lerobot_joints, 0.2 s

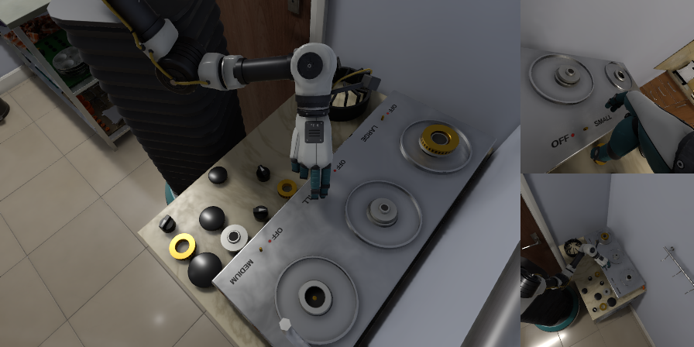R joints 20 1 82 -36 -93 75, 481 -346 116, 0 -1 -100, 16 -99 2, 81, tips 15 -1 124, 23 94 125, 6 95 126, -10 40 66, -22 39 60. Torso joints 449. Base. Camera 492 -700 683, -20 50 -84, 97 22 -9
{"j1.pos": 20.2, "j2.pos": 1.4, "j3.pos": 81.7, "j4.pos": -36.1, "j5.pos": -93.5, "j6.pos": 75.4, "grip.pos": 84, "thumb_x.pos": 15.0, "thumb_y.pos": -1.3, "thumb_z.pos": 124.3, "index_x.pos": 23.4, "index_y.pos": 94.1, "index_z.pos": 125.2, "middle_x.pos": 6.0, "middle_y.pos": 94.8, "middle_z.pos": 125.7, "ring_x.pos": -10.0, "ring_y.pos": 40.5, "ring_z.pos": 65.7, "little_x.pos": -21.5, "little_y.pos": 38.7, "little_z.pos": 59.5, "t1.pos": 448.9, "forward.pos": 0.0, "left.pos": 0.0, "turn_left.pos": 0.0}

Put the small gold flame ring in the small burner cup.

{"j1.pos": 16.3, "j2.pos": -0.1, "j3.pos": 86.8, "j4.pos": -38.6, "j5.pos": -98.7, "j6.pos": 80.3, "grip.pos": 73, "thumb_x.pos": 15.0, "thumb_y.pos": 4.7, "thumb_z.pos": 124.3, "index_x.pos": 23.4, "index_y.pos": 88.2, "index_z.pos": 125.2, "middle_x.pos": 6.0, "middle_y.pos": 90.8, "middle_z.pos": 125.7, "ring_x.pos": -10.0, "ring_y.pos": 40.6, "ring_z.pos": 65.6, "little_x.pos": -21.2, "little_y.pos": 38.6, "little_z.pos": 59.5, "t1.pos": 448.9, "forward.pos": 0.0, "left.pos": 0.0, "turn_left.pos": 0.0}
